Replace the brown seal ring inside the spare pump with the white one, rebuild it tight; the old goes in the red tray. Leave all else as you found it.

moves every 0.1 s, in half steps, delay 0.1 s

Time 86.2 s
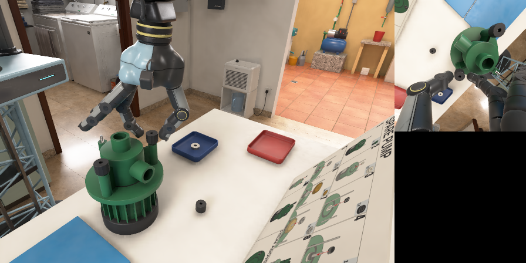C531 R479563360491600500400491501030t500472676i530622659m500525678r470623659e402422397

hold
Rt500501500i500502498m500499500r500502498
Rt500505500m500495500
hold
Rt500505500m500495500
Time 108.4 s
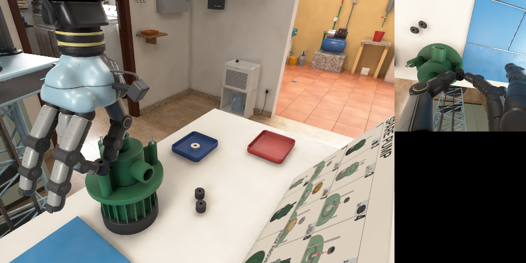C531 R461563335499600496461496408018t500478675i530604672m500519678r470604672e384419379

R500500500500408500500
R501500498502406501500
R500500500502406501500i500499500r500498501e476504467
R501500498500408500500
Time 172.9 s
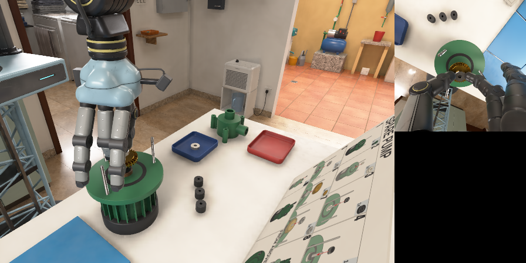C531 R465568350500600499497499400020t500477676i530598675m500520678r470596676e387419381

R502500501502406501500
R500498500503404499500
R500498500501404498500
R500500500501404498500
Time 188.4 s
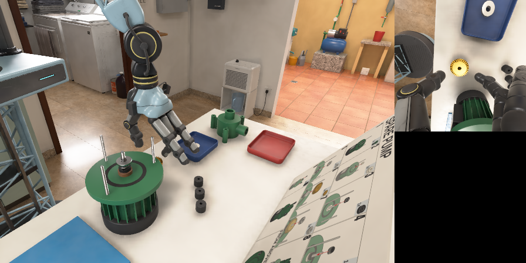C531 R472595393502600499588498453070t500453676i530622660m500545679r470624657e408430384

Rt500461498i500502498m500538498
Rt500474496m500526496
Rt500484495
Rt500494497i500503497
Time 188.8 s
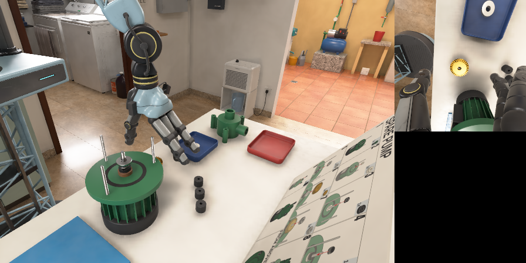C531 R472595393502600499588498453150t500413679i530622659m500586680r470624657e408430384

hold
R500496500t500500499i500502498m500499499
R499482497t500504500m500495500
R498464495t500507500m500492500
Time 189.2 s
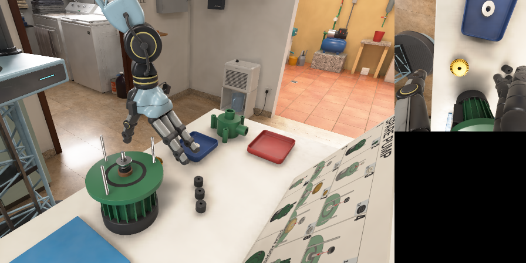C531 R472595393502600499588498453152t500409676i530622659m500590678r470624657e407429384

R498440486500496500500t500510500i500503497m500491500
R496420471500494500500t500511499m500490499
R493402453502492501500t500509499m500490499e418462486
R490394436501490503500t500507500m500490500e415464484
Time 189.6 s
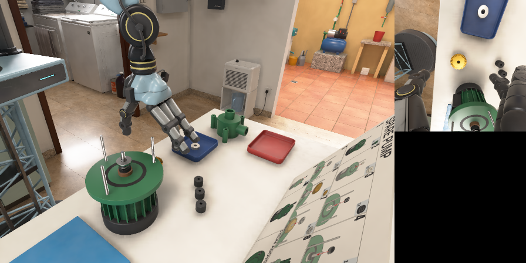C531 R472584390503600499589497455136t500419676i530621660m500578678r470624657e398424384

R488398417501486503500t500506500m500490500
R488408408501484503500t500506500m500489500
R486424398503482504500t500507500m500488500
R485442396503482504500t500508500m500488500
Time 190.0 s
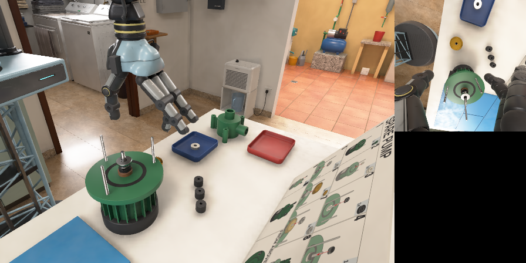C531 R469562374502600499593498463115t500427676i530621660m500566678r470624657e381417382

R486472403501484503500t500508499m500488500
R487500419499486502500t500508500m500488500
R492530446499490502500t500509500m500489496
R495544469499494502500t500509500m500489490
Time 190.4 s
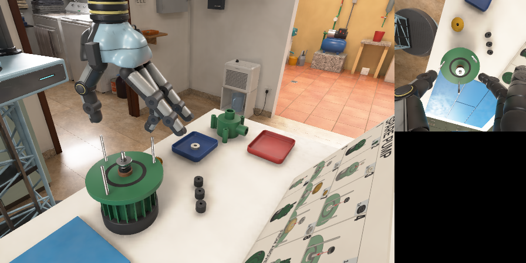C531 R466555355501600501597499475093t500436676i530621660m500551678r470624657e376417376

R498540486t500510500m500489486
R498524495t500510500m500490486e508510484
Rt500509498m500490491
R500502500t500510494m500496496
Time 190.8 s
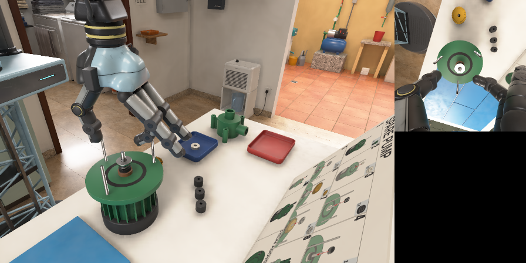C531 R466563351500600500597500477067t500446676i530621660m500536664r470624657e378420370

Rt500511489m500497499
Rt500511485m500497500
Rt500510487
Rt500510492
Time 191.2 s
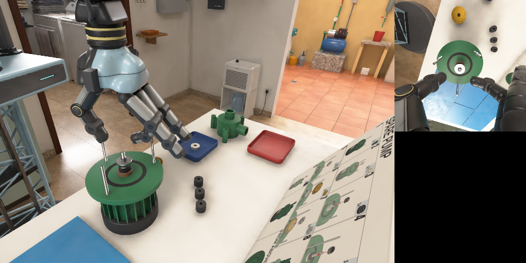C531 R466563351500600500597500477048t500460666i530621660m500530660r470624657e378420370

Rt500503501m500498499
Rt500498504i500502498m500494498r500497503
Rt500496500i500504496m500499500r500501500
Rt500501498i500504496m500501501
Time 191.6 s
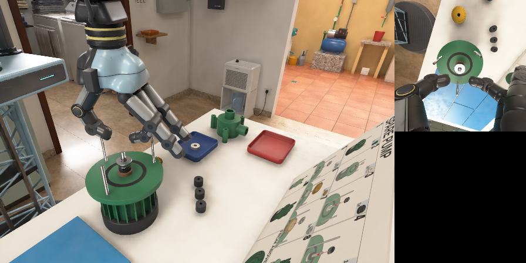C531 R466563351500600500597500477038t500466660i530621661m500527659r470624657e378420370

Rr500501499
R500502500
R500510500t500503499
R500520500t500503499i500503497r500502498
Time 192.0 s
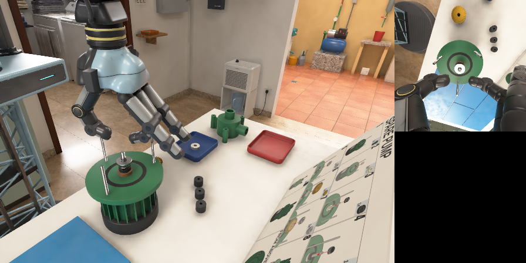C531 R466563351500600500597500477038t500467658i530620661m500528660r470623659e378420370

R500534500
R500542500t500502500i500503497
R502542501i500503497
R502536501i500506494r500503497
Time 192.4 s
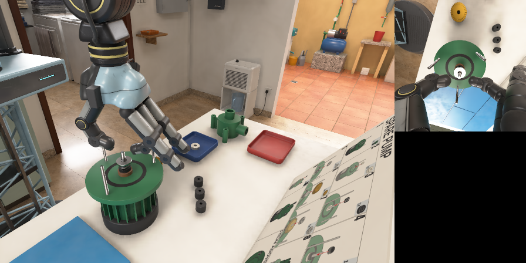C531 R466571351500600500597500477035t500469658i530618663m500528660r470623659e382423368

R500528500
R500518500
hold
R499502502
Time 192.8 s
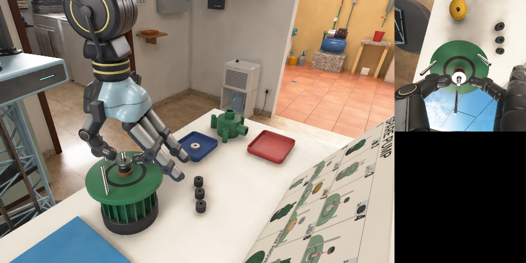C531 R466576351500600500597500477035t500469658i530619662m500528660r470622659e385425365

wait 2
Rt500502500m500498500r500502498
Rt500505500m500495500
Rm500495500
Rt500504500m500495500
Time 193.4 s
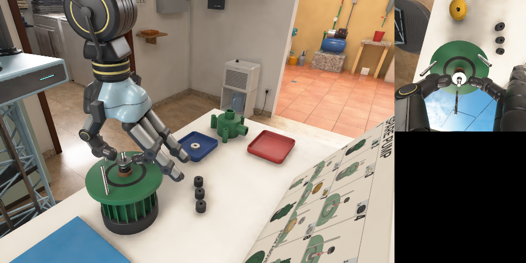C531 R466576351500600500597500477032t500471658i530619662m500526660r470622660e385425365

Rt500503500m500495500
Rt500503500m500495500
Rt500498499m500495500
Rt500500499m500498499
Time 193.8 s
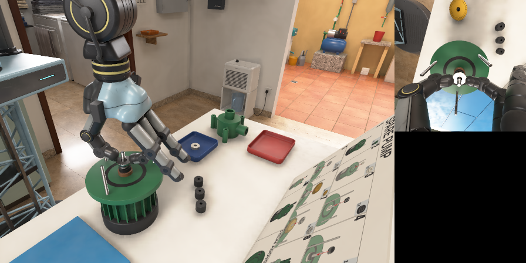C531 R466576351500600500597500477023t500474659i530619662m500521660r470621660e385425365

Rt500503498i500503498m500495497r500500499
Ri500499501r500496503
R500498500i500496503m500495498r500494505
R500492500t500504498i500493505r500496503
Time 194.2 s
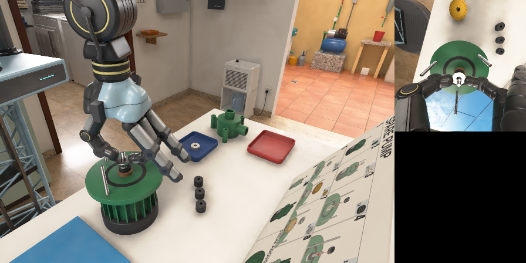C531 R466576351500600500597500477022t500474658i530620661m500519660r470617663e385425365

R500484500i500494505r500498502
R500472500i500493505r500498501
R500458500i500493505r500498501
R500440500i500496502r500499501
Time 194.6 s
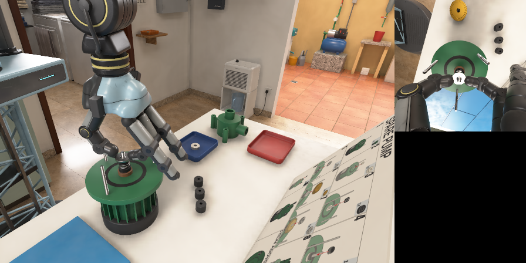C531 R466573351500600500597500477022t500474658i530612667m500519660r470612667e383424367

R502428501
R520436509500506500500i500498501
R541458521501512498500i500495503e505496513
R567488536499520497500e531510504
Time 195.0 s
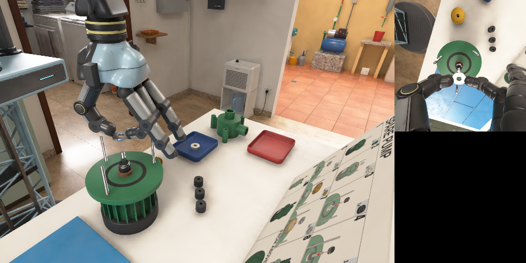C531 R467560351501600500597499476022t500474658i530608670m500519660r470609669e378419373

R581510544498524495500
R590530549496526494500
R590544549496526494500
R586556547496526494500
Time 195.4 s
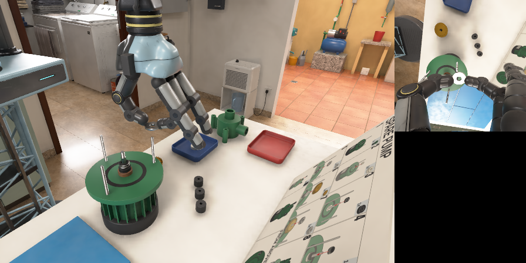C531 R483560360503600498592496461022t500474658i530603673m500519660r470610669e388423373

R583564545497524492500
R577572543497522492500
R572578540496522494500
R565586537495520496500
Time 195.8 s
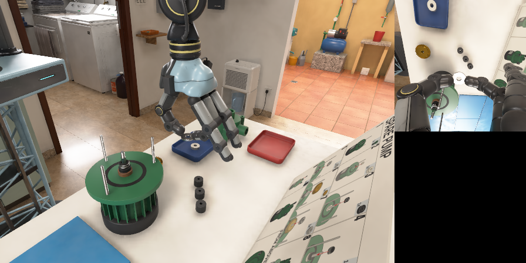C531 R501573369506600496583492445022t500474658i530603673m500519660r470610669e406432376

R558590532496518494500e579556519
R547598526496514494500e575560515
R537602520497512496500i500498500r500501499
R525598514
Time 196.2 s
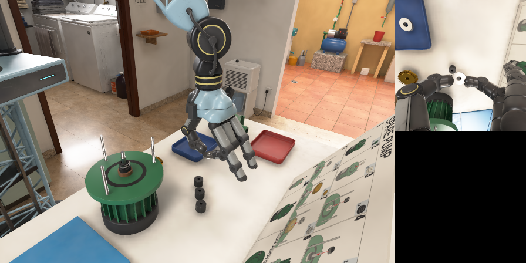C531 R513592376508599493575490434022t500474658i530603673m500519660r470610669e423444379

R513586506499504497500i500498501
R503562499
R498540499
R498524499
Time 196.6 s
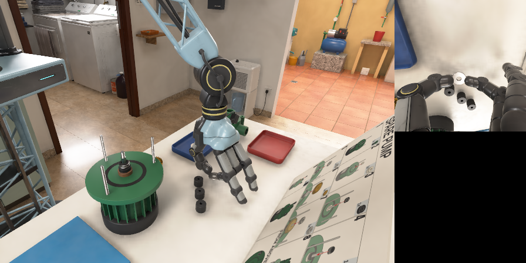C531 R517610378508599492572489432022t500474658i530601673m500519660r470607671e434455381

R498516499
hold
hold
hold
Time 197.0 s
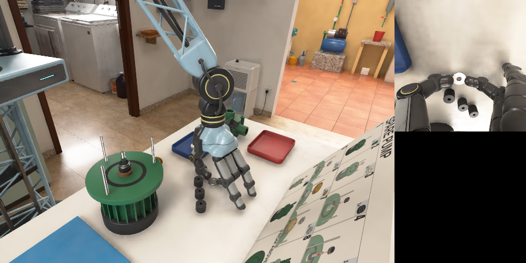C531 R517613378508599492572488432022t500474658i530600674m500519660r470607671e436457382

Rt500502500m500497499r500502499
R500500500500498500500t500500499m500499500r500501500
Rt500499500m500501500
hold
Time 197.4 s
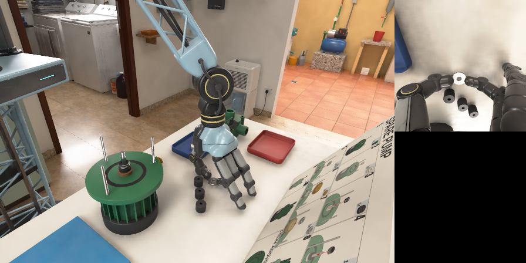C531 R517613378509599492573488432022t500474658i530600674m500519661r470607671e435457382

R498500499500498500500t500498500m500502500
R498498499t500496500i500511494m500506500r500508494
R500490500500500500500t500494500i500516490m500508499r500507495
R500478500500504500500i500516489r500513490
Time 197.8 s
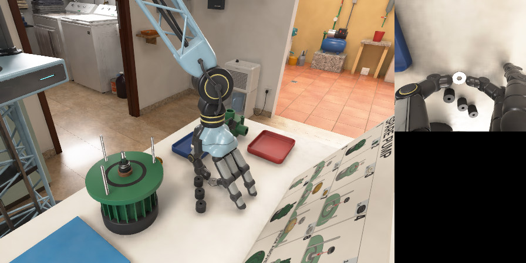C531 R516613378509599492573488433028t500472658i530606671m500523661r470608670e435457381

R498460499t500498500i500512491m500504500
R495440496t500501500i500510492r500509493
R488416492500502500500i500507494e452450493
R477400487502504501500r500505496
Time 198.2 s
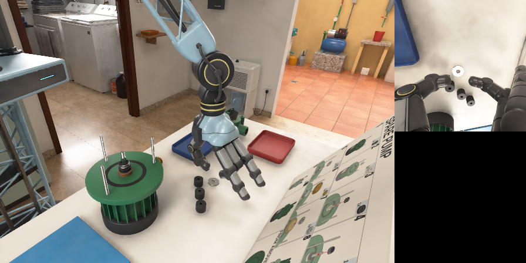C531 R516603377509599492572488432036t500469657i530621660m500528660r470615665e432452382

R461394480503506504500i500502498r500505496
R449394472503508504500r500505496
R435400465503510504500r500505496
R426408461505510504500r500505495
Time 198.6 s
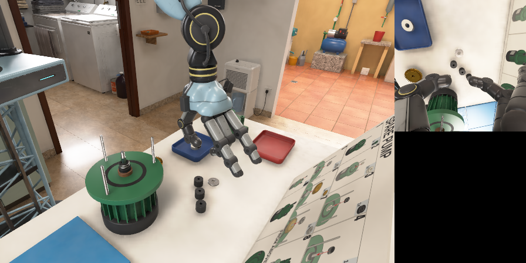C531 R507582373508599492569489428035t500470657i530624657m500528660r470620661e417438381

R417418455506512507500
R413428451506514507500r500504496
R405438447506516505500r500503497e416454492
R401450447506516505500r500503497
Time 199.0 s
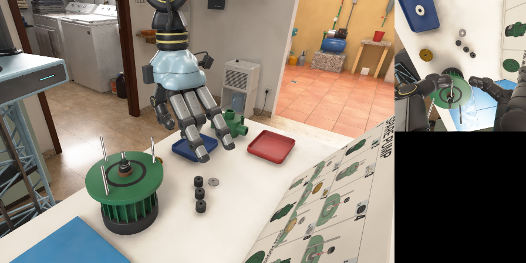C531 R490565363505600495562493422035t500470657i530624657m500528660r470621661e399426381

R402466445508516506500
R410484451507514508500r500503497
R429504463504510506500r500503497
R451518473503508504500r500503497
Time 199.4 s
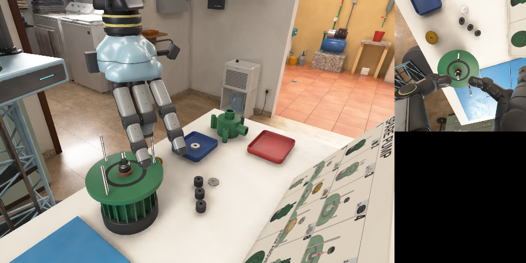C531 R470559353501600499553498416035t500470657i530624657m500528660r470619662e384418381

R474522486r500506494
R490518493
R496510498
hold
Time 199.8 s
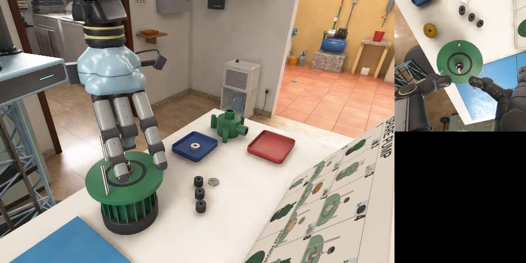C531 R466563350500600500551500414035t500470657i530624657m500528660r470618662e382418379

hold
R502500501
hold
hold
R500510500t500503501m500496500
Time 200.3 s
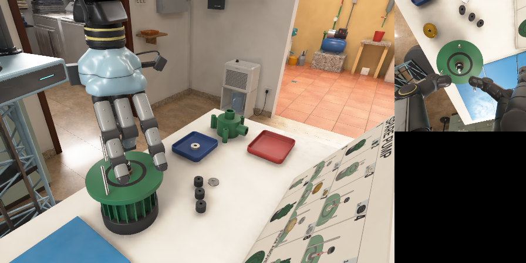C531 R466563350500600500551500414035t500470657i530624657m500528660r470619662e383418379

R502522501t500501500m500498499
R502538501t500503499i500495504m500495498r500503498
R500546500t500502500i500501500m500498500r500506495
R500546500t500500499m500499500
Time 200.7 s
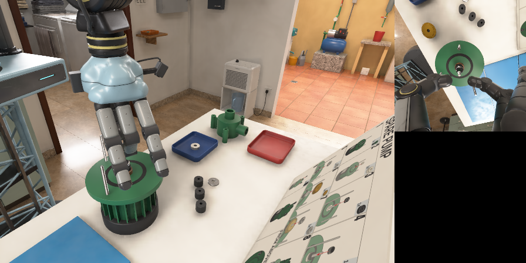C531 R466567350500600500551500414030t500472658i530623658m500525659r470619662e385420377

R501540498t500502499i500498502m500497499r500501499
R500530500t500502500i500501499m500500501r500502498
R500520500500500500500t500501500i500499500m500498500r500500499
Rt500500501i500502498m500501501r500502498
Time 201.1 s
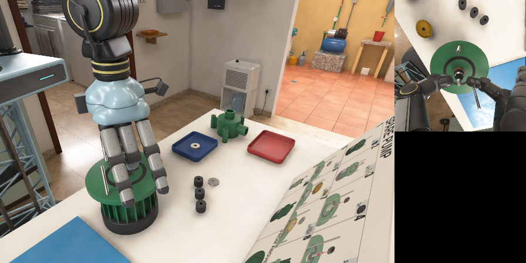C531 R466576350500600500551500414026t500473657i530622659m500523659r470623659e390423374

R500504500t500500501
hold
hold
Rt500502500m500498500
